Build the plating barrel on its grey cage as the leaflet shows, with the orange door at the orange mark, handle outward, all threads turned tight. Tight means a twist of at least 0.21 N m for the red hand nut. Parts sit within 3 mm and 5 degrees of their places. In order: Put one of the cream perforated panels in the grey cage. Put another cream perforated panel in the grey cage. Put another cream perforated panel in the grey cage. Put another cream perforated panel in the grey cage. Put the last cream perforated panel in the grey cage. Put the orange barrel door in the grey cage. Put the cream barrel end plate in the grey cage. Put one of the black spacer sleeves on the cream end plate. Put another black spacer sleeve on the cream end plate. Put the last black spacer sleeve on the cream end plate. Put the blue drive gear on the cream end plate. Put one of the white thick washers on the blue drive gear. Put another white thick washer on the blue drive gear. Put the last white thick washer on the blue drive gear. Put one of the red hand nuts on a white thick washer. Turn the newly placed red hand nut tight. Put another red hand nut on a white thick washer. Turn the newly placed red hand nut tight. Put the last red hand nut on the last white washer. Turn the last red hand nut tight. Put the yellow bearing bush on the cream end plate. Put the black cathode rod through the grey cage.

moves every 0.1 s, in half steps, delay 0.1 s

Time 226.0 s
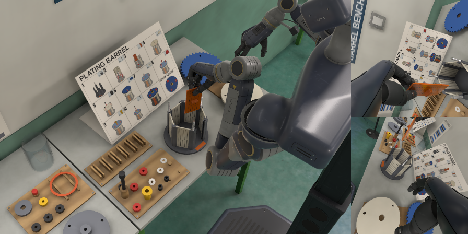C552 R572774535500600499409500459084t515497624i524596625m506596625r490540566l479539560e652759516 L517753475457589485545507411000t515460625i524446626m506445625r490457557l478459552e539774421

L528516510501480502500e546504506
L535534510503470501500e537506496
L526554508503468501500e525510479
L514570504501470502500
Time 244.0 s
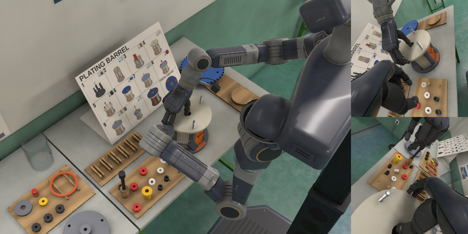C552 R504797479502600501430502428067t515505625i524587625m506587625r490542556l478542551e591757525 L494785437500600500487500401015t515474624i515433625m506456574r490459566l479461560e543779391

Le489496474
Le488496470
Le487494468
Le486492465
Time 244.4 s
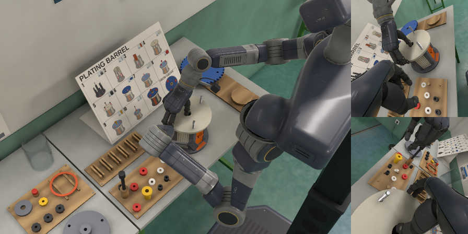C552 R504798479502600501430502428067t515505625i524587625m506587625r490542556l478542551e591757525 L494785437500600500487500401015t515474624i515433625m506456574r490459566l479461560e542778385

Le484488459
Le480486452
Le478482446
Le475476443
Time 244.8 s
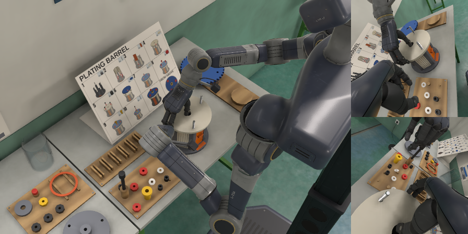C552 R504797479502600501430502428067t515505625i524587625m506587625r490542556l478542551e591757525 L494785437500600500487500401015t515474624i515433625m506456574r490459566l479461560e539776376

Le471468438
Le468462435
Le464456436
Le462450437
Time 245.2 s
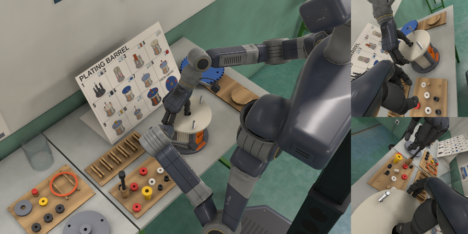C552 R504797479502600501430502428067t515505625i524587625m506587625r490542556l478542551e591757525 L494785437500600499487499401015t515474624i515433625m506456574r490459566l479461560e533770363

Le461442439
Le460438444
Le471454463
hold
